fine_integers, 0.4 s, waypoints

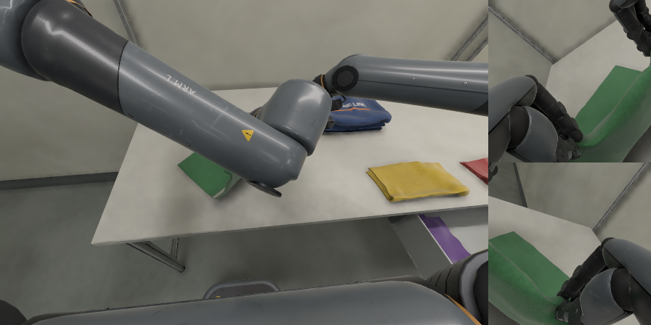R 542 -146 1004, 0 20 -98, 58 80 17, 0, tips 18 35 124, 24 52 126, 6 52 126, -13 48 121. L 414 -29 1039, 6 15 -99, -90 -41 -12, 0, tips 13 -37 123, 24 -50 124, 6 -52 126, -13 -47 121. Base. Head -5 52. Camera 124 -7 1365, 61 -5 -79, -9 -100 0
54208,-14579,100365,-9395,-29172,-3003,17,1763,3533,12392,2393,5238,12552,560,5162,12590,-1262,4770,12110,41439,-2867,103923,-25131,16061,467,0,1334,-3697,12282,2373,-5000,12445,560,-5189,12638,-1260,-4747,12124,0,0,0,-857,9085

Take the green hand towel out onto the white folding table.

55053,-13701,96770,-10333,-28561,-840,0,2353,7735,10093,2189,2399,11088,560,3635,11718,-1313,4831,12105,43022,-1258,100329,-25703,16901,1408,0,2296,-7616,10104,2190,-2777,11146,560,-3482,11660,-1310,-4804,12118,-2,0,-1,-857,9079
